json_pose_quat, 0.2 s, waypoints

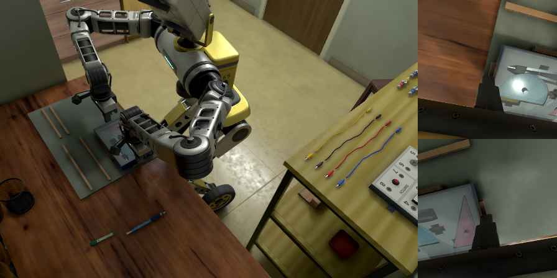R 348 -43 711, 0 0 -100, 20 -98 0, 0. L 303 178 711, 0 0 -100, 21 -98 0, 0. Base. Camera 444 792 1586, -36 -53 -77, -88 47 9
{"right": {"position": [0.348, -0.043, 0.711], "rotation": [0.001, -0.995, -0.101, 0.000], "gripper": 0.000}, "left": {"position": [0.303, 0.178, 0.711], "rotation": [0.001, -0.995, -0.103, 0.002], "gripper": 0.000}, "base": [0.000, 0.000, 0.000]}

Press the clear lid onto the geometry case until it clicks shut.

{"right": {"position": [0.347, -0.041, 0.712]}, "left": {"position": [0.304, 0.176, 0.712]}}
